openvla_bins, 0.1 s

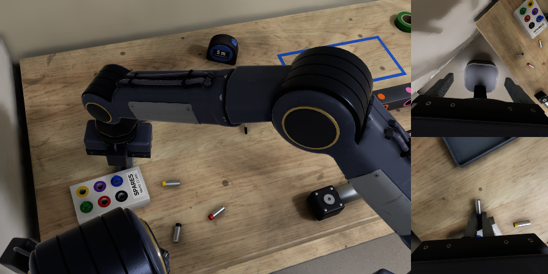R -159 54 792, -9 53 84, 100 6 7, 10. L -88 207 451, -9 53 84, 45 -73 51, 110. Camera 1579, 9 -53 -84

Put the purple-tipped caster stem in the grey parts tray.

130 121 123 128 128 128 0 128 128 128 128 128 128 255
